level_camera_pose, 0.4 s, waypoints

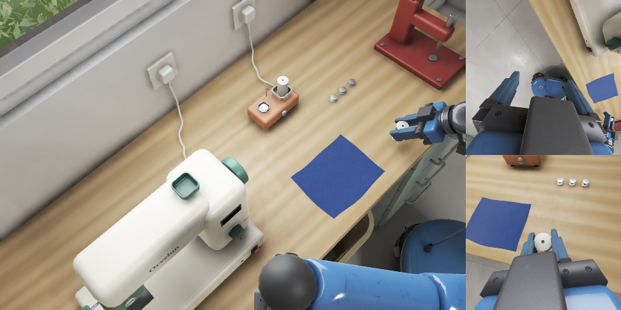R 359 1016 643, -63 71 32, 46 0 89, 31. L 27 818 145, 0 100 0, 3 0 100, 94. Camera 1090, -6 87 50, 100 7 0
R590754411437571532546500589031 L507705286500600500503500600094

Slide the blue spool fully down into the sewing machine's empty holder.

R565730399434571524534500594023
